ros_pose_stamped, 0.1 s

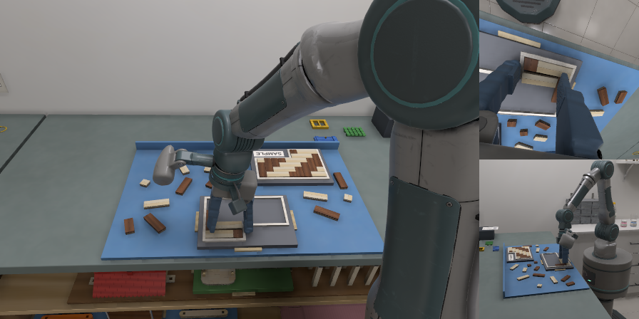R 428 131 45, 4 16 -99, 25 95 17, 63. Base. Camera -37 245 597, 75 -26 -61, -30 -95 4
pose: {position: {x: 0.4275, y: 0.1314, z: 0.0446}, orientation: {x: 0.126, y: 0.988, z: 0.084, w: 0.010}}
gripper: {position: 0.0635}
base: {forward: 0.0000, left: 0.0000, turn_left: 0.000}

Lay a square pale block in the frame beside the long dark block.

pose: {position: {x: 0.4296, y: 0.1324, z: 0.0564}, orientation: {x: 0.130, y: 0.988, z: 0.088, w: 0.011}}
gripper: {position: 0.0245}
base: {forward: 0.0000, left: -0.0002, turn_left: 0.000}
